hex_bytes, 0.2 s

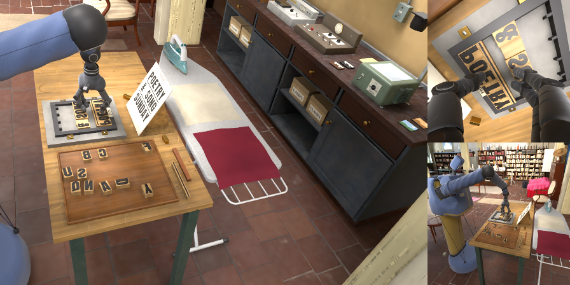R -361 975 1267, 0 100 0, -99 0 14, 53, tips 0 -38 177, 15 38 178, -15 37 178. Base. Camera 1917, 12 64 76, 98 -18 0

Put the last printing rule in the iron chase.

93058D7FD7F67F6B5FA5B800800800800800800800800800800800800
